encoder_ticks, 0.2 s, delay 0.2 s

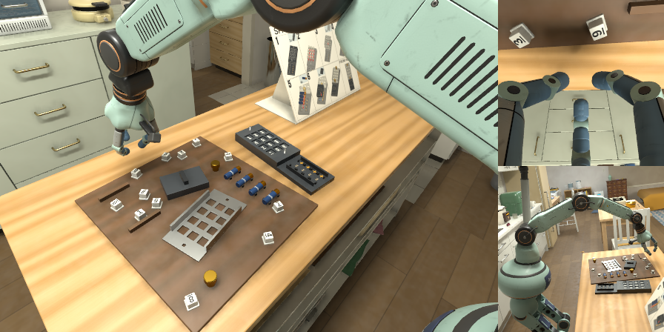R joints -7 53 59 -4 38 -50, 722 88 79, 37 2 -93, 47 86 20, 29, tips 0 -23 147, 20 11 147, -19 11 147. Torso joints 262. Base. Camera 148 299 467, 52 -57 -63, -72 -70 4
1965,2648,2719,1999,2484,1483,29,0,-23,147,20,11,147,-19,11,147,262,0,0,2048

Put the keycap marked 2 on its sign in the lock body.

2045,2708,2563,2048,2781,1633,28,0,-21,147,20,11,147,-19,11,147,262,0,0,2048
